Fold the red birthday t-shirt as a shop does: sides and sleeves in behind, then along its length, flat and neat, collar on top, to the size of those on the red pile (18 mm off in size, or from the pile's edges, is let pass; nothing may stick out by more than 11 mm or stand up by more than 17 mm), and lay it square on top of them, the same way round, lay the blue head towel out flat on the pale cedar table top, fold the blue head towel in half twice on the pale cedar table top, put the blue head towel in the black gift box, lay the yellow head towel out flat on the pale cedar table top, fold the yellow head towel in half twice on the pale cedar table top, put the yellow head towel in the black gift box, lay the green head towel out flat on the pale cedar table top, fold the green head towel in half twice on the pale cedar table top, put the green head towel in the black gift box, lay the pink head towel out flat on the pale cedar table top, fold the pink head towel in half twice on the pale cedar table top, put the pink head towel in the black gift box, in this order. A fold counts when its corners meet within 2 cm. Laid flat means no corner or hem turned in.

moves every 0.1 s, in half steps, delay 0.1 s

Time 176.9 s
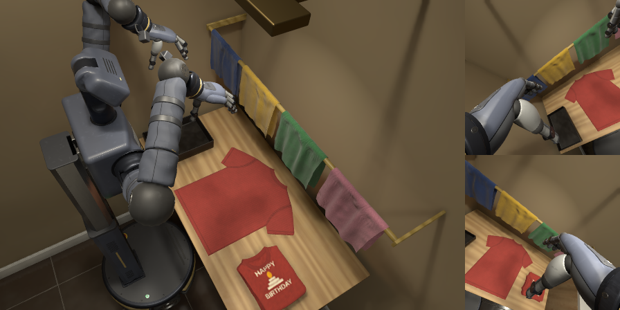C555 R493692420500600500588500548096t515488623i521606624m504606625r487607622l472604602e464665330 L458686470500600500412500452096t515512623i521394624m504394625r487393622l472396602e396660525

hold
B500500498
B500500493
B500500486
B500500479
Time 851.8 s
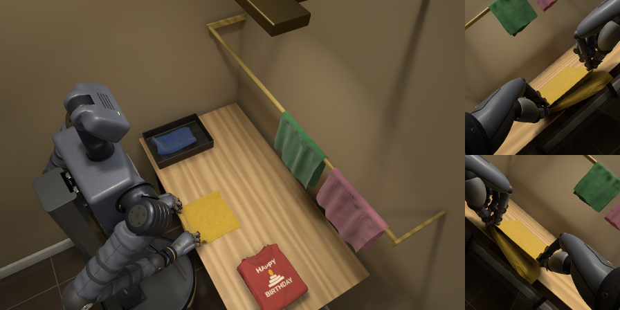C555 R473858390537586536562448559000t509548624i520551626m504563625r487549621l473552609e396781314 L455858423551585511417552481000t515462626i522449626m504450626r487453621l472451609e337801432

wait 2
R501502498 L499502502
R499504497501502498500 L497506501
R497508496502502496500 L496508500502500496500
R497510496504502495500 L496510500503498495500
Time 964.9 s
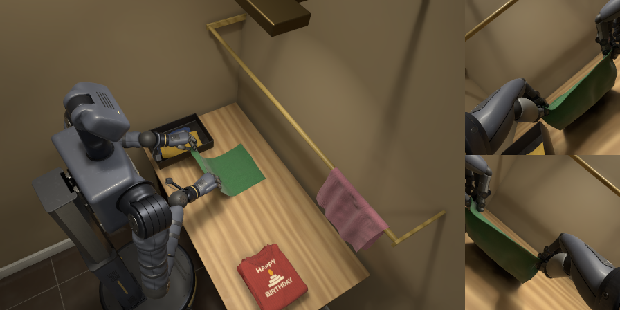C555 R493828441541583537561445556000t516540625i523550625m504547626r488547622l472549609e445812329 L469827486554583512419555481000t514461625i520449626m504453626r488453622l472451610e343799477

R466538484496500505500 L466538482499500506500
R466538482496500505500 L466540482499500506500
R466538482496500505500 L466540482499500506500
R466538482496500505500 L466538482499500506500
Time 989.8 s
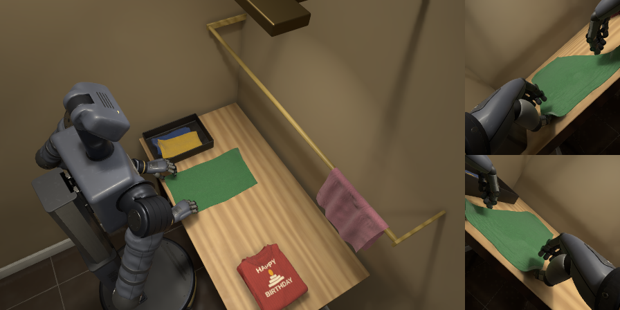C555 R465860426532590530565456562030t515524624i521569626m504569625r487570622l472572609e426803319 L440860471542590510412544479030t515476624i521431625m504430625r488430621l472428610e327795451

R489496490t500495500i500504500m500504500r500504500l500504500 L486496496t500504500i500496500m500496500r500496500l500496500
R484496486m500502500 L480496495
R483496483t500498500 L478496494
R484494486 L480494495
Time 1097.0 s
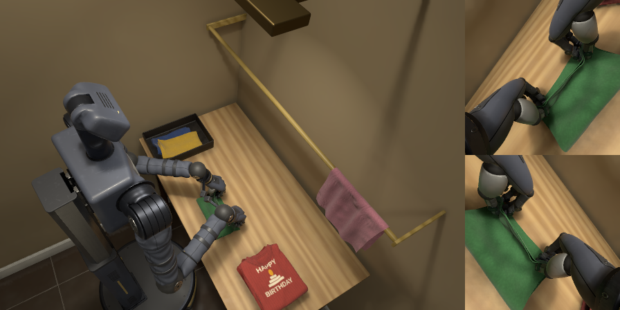C555 R514861412488599488566517573000t515537625i521552626m504553625r487552622l472552609e458813335 L495861445483599498402483487001t515460623i521445625m504442625r487448622l472446609e401813459

R504500506t500493500i500509499m500508500r500507499l501506499 L506500501t500508501i500493500m500495500r500491500l500492500
R504500506498500499500t500494500i500506499m500506500r500508500l500507500 L506498501t500509501i500492501m500494501r500490500l500493500
R505500504t500494500m500505500r500507500l500508500 L506498501i500495500l501494500
R504500506t500494500i500505500m500506500r500507500l500508500 L508500502t500506500i500494500m500495500r500494500l500493500
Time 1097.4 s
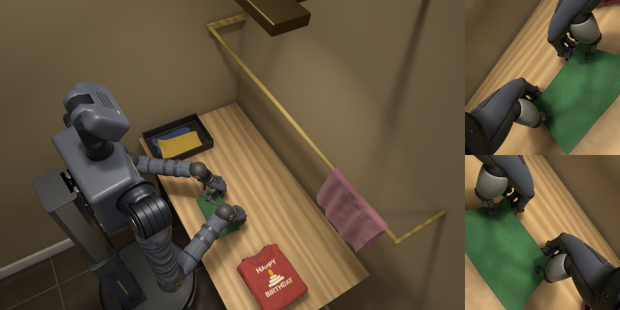C555 R515861413489599487566517573015t515532624i521563625m504562625r487562621l473563609e458813336 L496861445483599498402483487015t515468624i521438625m504438625r487438622l472437609e402813459

R506500507t500495500m500504500 L508500502m500496500
R507500508t500494500i500505500m500505500r500505500l500505500 L510500502t500506500i500494500m500494500r500495500l500494500
R509500509 L513500501m500496500
R510498511t500495500i500505500m500505500r500505500l500505500 L515500500t500506500i500495500m500495500r500495500l500495500
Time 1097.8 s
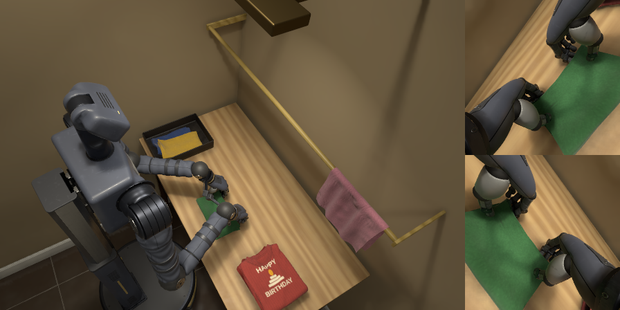C555 R516861414489598487566517573027t515526624i521568625m504568625r487569621l473571609e460814338 L498861446483599498402483487027t515474624i521432625m504432625r487431622l472429609e403812459

R511500514t500496500 L517500501
R508498511t500496500i500504500m500504500r500504500l500504500 L514496502t500504500i500497500m500497500r500497500l500497500
R506494507r500502500l500502500 L508494502t500502500m500498500
R501486503 L502488501
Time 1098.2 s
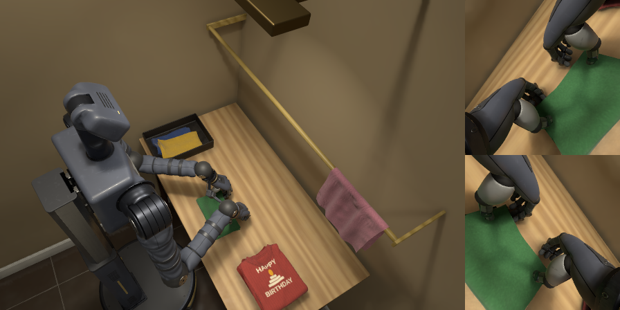C555 R518861417489598487566517573037t515521624i521573625m504573625r487574621l473576609e462814340 L501861446483599498402483487038t515480624i521427625m504427625r487426622l472424609e407812458

R500476500 L500476500
R498470499 L500470500
R500470500 L500470500
R499474497 L496474500
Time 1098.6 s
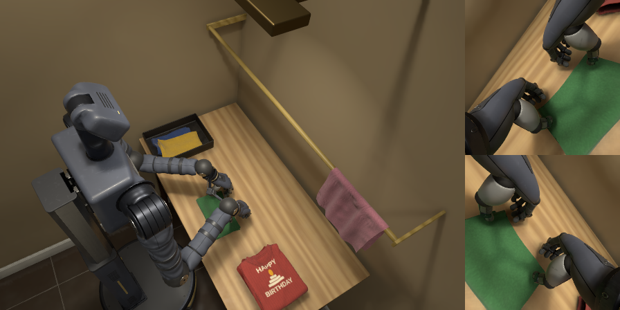C555 R518857417489599487566517573040t515519624i521574625m504575625r487575621l472577609e462814341 L502857446483599498402483487040t515480624i521426625m504426625r487426622l472424609e407811459

R496476494 L492476498
R490480489 L486480498e495498515
R485482484 L481482498e492496532
R483484483 L478484499e488498530
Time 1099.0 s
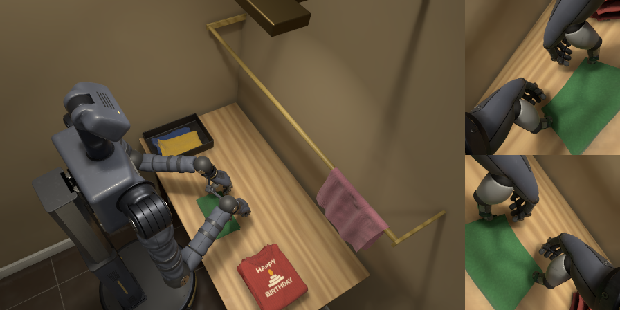C555 R517852416489599487566517573040t515519624i521574625m504575625r487575621l472577609e463813339 L500852446483599498402483487040t515480624i521426625m504426625r487426622l472424609e407811460

R487486485 L477486498e486502516
R489490486 L480490495
R490494489 L486494498
R494496495 L492496498
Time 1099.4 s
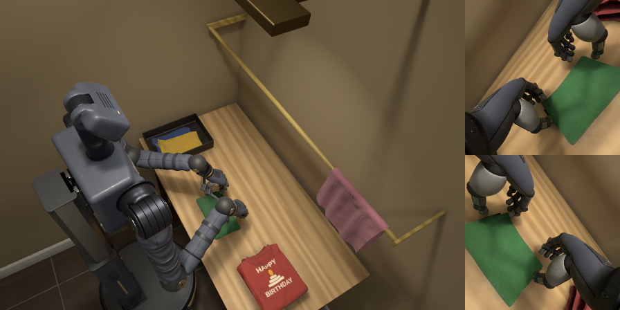C555 R514849412489599487566517573040t515519624i521574625m504575625r487575621l472577609e460813336 L495848445483599498402483487040t515481624i521426625m504426625r487426622l472424609e403811464

hold
R500500500
hold
hold
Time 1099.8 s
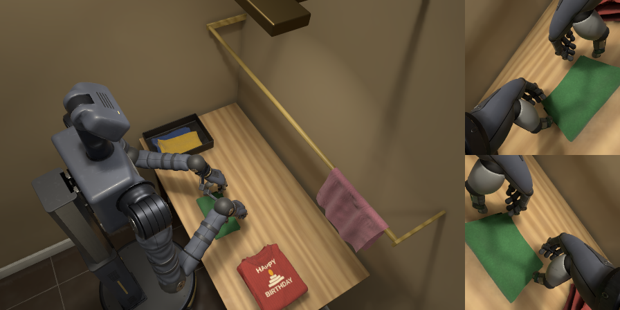C555 R514848412489598487566517573040t515519624i521574625m504575625r487575621l472577609e460813335 L494848445483599498402483487040t515481624i521426625m504426625r487426622l472424609e403812464

L498502499
L496506498
L494512495
L492514494
L490518493
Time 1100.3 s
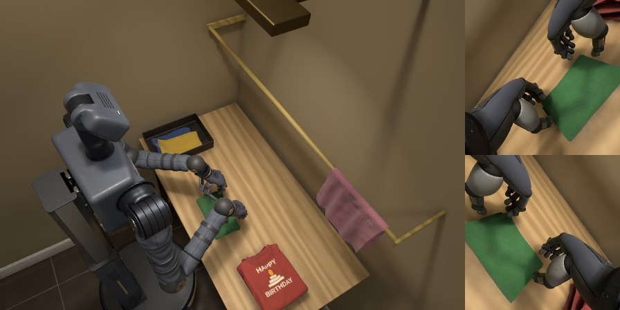C555 R514848412489598487566517573040t515519624i521574625m504575625r487575621l472577609e460813335 L494849444483599498402483487040t515481624i521426625m504426625r487426622l472424609e402812464

L490520493499500502500
L490522493
L490522493
L489524495
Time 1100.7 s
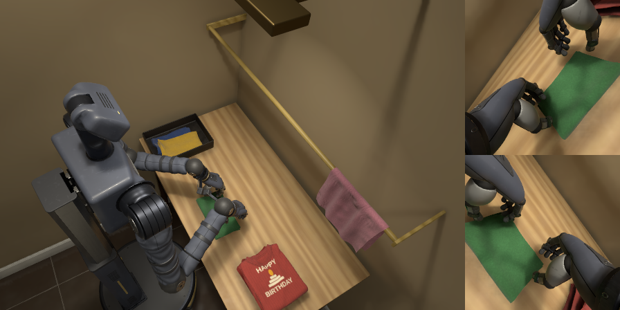C555 R514848412489598487566517573040t515519624i521574625m504575625r487575621l472577609e460813335 L491854443482598497403482487040t515481624i521426625m504426625r487426622l472424609e399813463

L489522495
L489522495
L491522496
L493522497
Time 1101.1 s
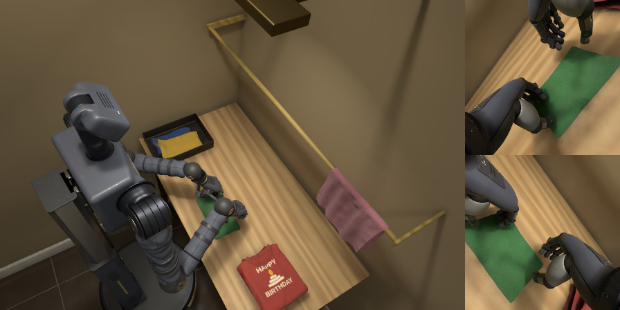C555 R514848412489598487566517573040t515519624i521574625m504575625r487575621l472577609e460813335 L489858442482598497403482487040t515481624i521426625m504426625r487426622l472424609e397813462

L495518496
L495512497
L496508498
hold
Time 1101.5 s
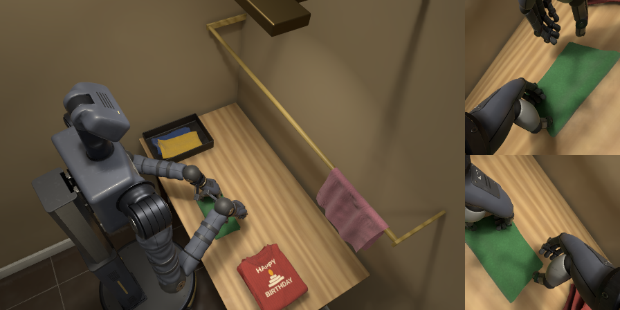C555 R514848412489598487566517573040t515519624i521574625m504575625r487575621l472577609e460813335 L488862441482598497403482487040t515481624i521426625m504426625r487426622l472424609e395814461

hold
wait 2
L496502498
L495502497
L494502499
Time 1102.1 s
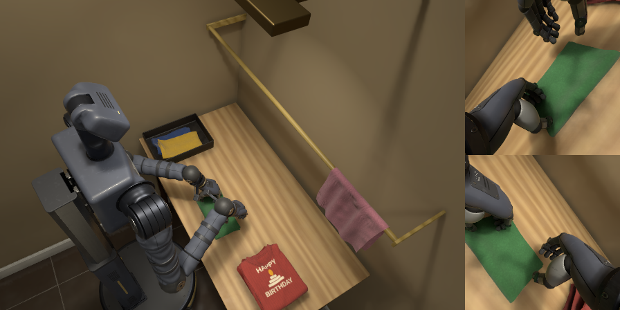C555 R514848412489598487566517573040t515519624i521574625m504575625r487575621l472577609e460813335 L488863441482598497402482487040t515481624i521426625m504426625r487426622l472424609e395814461

L492502498
L492502498500500500500
L490502498
L490502498
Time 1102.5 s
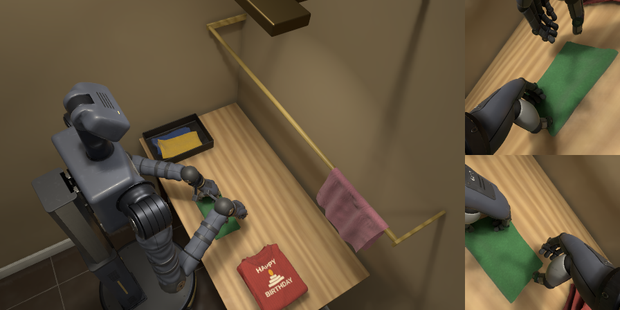C555 R514848412489598487566517573040t515519624i521574625m504575625r487575621l472577609e460813335 L486863440483598497402483487040t515480624i521426625m504426625r487426622l472424609e393814461

L492502498
L494502499
L494502499
hold
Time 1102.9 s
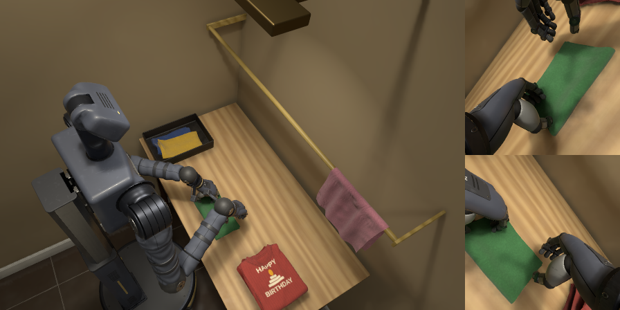C555 R514848412489598487566517573040t515519624i521574625m504575625r487575621l472577609e460813335 L485863440483598497402483487040t515480624i521425625m504426625r487426622l472424609e392814461

hold
hold
L498502499501500498500
L498500499501500494500
L497500501502500492500
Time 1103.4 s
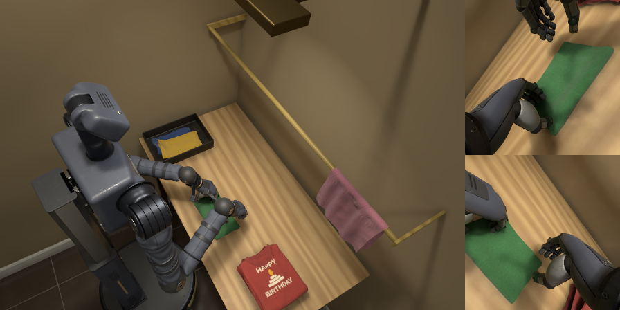C555 R514848412489598487566517573040t515519624i521574625m504575625r487575621l472577609e460813335 L484863440483599498402483487040t515481624i521425625m504426625r487426622l472424609e392814461

L497498501501500489500
L497496501502500486500i499501501
L497494501502500481500
L496494498502500481500i500501500
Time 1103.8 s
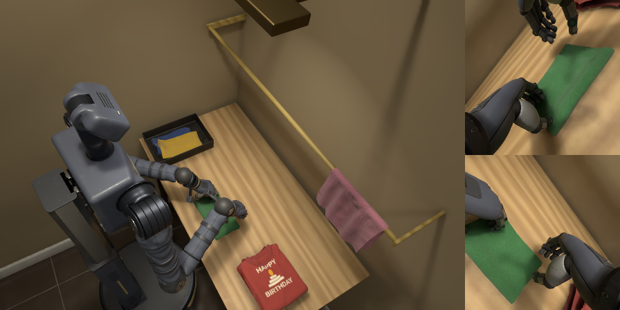C555 R514848412489598487566517573040t515519624i521574625m504575625r487575621l472577609e460813335 L484862440492600499401491487040t515481624i521426626m504426625r487426622l472424609e387815461

L496494498502500481500i501500499
L496496500502500481500
L497496501502500481500i500499500
L497496501503498484500
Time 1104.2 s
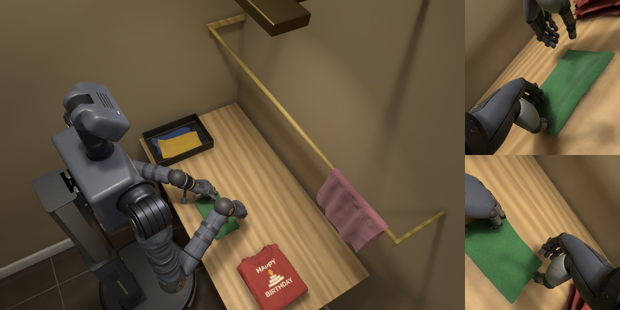C555 R514848412489598487566517573040t515519624i521574625m504575625r487575621l472577609e460813335 L484861440507600501401507487040t515481624i521426625m504426625r487426622l472424609e379815461

L496498498501500487500
L498498499501500489500
L498498499502500492500
hold
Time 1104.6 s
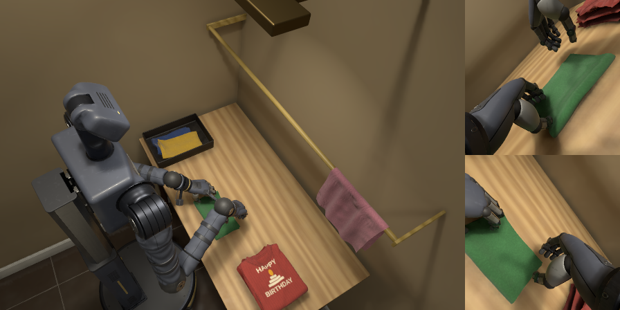C555 R514848412489598487566517573040t515519624i521574625m504575625r487575621l472577609e460813335 L484861440516599502402516487040t515481624i521426626m504426625r487426622l472424609e375815460

hold
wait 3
L497500501
L496500500
L494500499
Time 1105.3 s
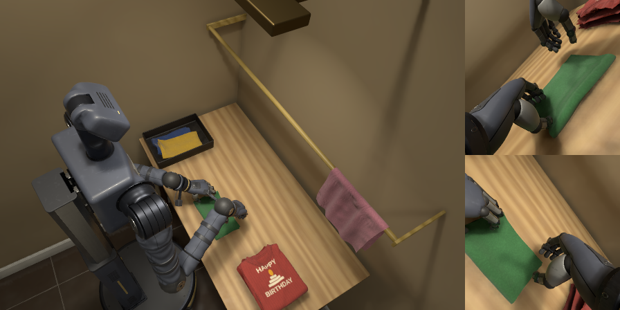C555 R514848412489598487566517573040t515519624i521574625m504575625r487575621l472577609e460813335 L484861440517598502402517487040t515481624i521426626m504426625r487426622l472424609e375815460

L495498497
L495498497
L492500498
L492500498
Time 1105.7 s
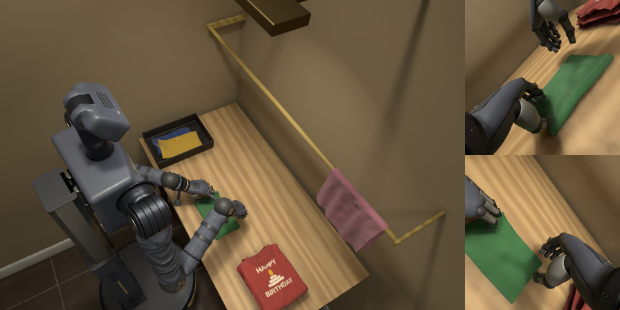C555 R514848412489598487566517573040t515519624i521574625m504575625r487575621l472577609e460813335 L482860440517598502402517487040t515481624i521426626m504426625r487426622l472424609e373815460

L492500498
L495500497
L496500498
hold
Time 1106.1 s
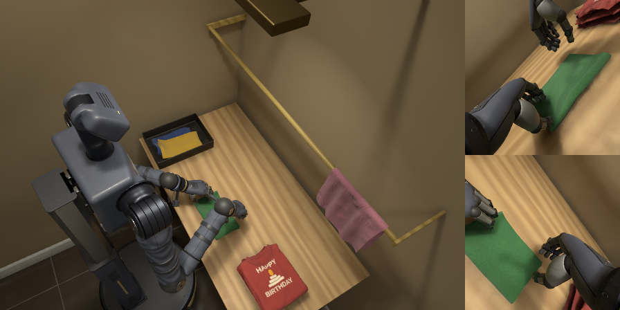C555 R514848412489598487566517573040t515519624i521574625m504575625r487575621l472577609e460813335 L481860439517598502402517487040t515481624i521426626m504426625r487426622l472424609e372815459

hold
hold
L498492499e503498508
L500486500
L502478501
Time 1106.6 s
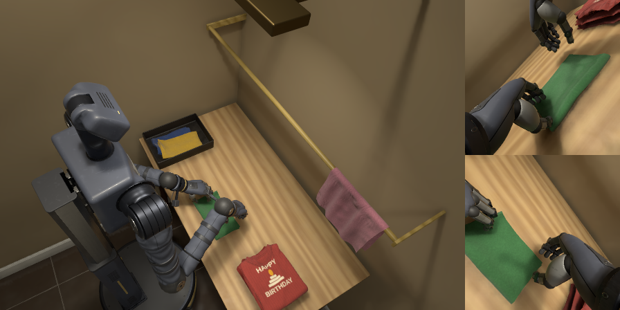C555 R514848412489598487566517573040t515519624i521574625m504575625r487575621l472577609e460813335 L481859439517598502402517487040t515481624i521426626m504426625r487426622l472424609e372814460

L501474503t500502500i500498500m500498500r500497500l500497500
L502472505501510503500
L503472508499518506500t500504500i500496500m500496500r500496500l500496500
L507474514498522508500t500504500r500497500l500497500
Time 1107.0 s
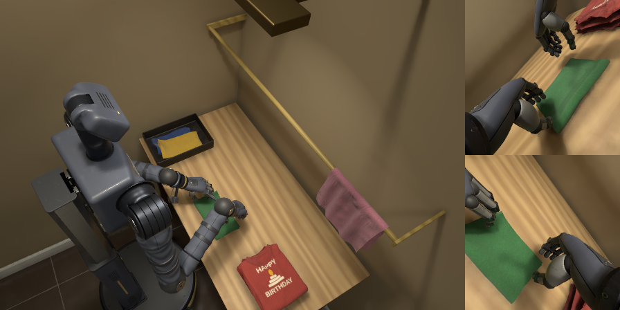C555 R514848412489598487566517573040t515519624i521574625m504575625r487575621l472577609e460813335 L481854440516599502402516491043t515482624i521424626m504424625r487423622l472421610e373814463

L506476520500522509500i500497500m500497500r500497500l500497500
L505482522501522507500t500503500i500497500m500497500r500497500l500497500
L506488520499518506500t500503500i500497500m500497500r501497500l500497500
R498500499 L505492518498514504500
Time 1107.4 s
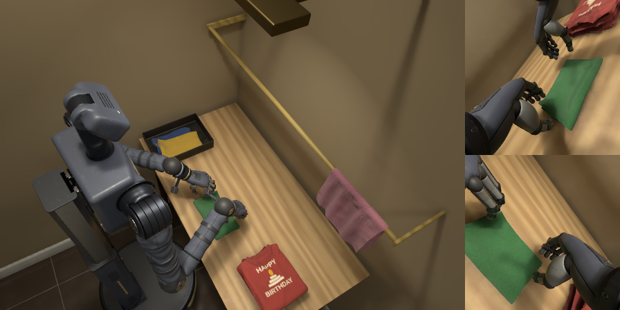C555 R514848412489598487566517573040t515519624i521574625m504575625r487575621l472577609e460813335 L482849444510599499401510508052t515487624i521420626m504419625r487419622l472416610e379810477

L502496514499508502500r500499500
L501498507499504502500
hold
hold
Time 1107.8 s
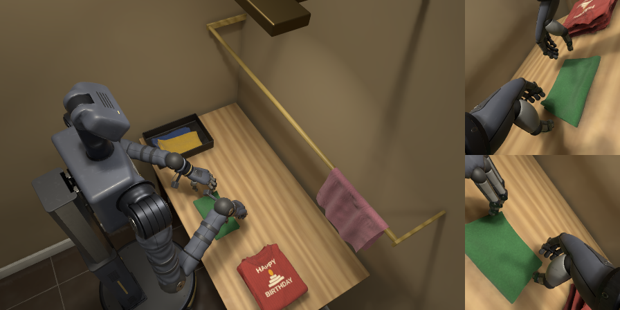C555 R513848412489598487566517573040t515519624i521574625m504575625r487575621l472577609e460813335 L482849446509600498401509512054t515488624i521419626m504418625r487418622l472416610e380809480

hold
R503496495 L504500497500504500500t500501500i500499500m500499500r500499500l500499500
R504492491504500497500 L507500494502508501500t500503500i500497500m500497500r500497500l500497500
R507488485507500494500 L511500490502512501500
R510484478507502494500r500501500l500501500 L515500487501516503500t500504500i500496500m500497500r500497500l500497500
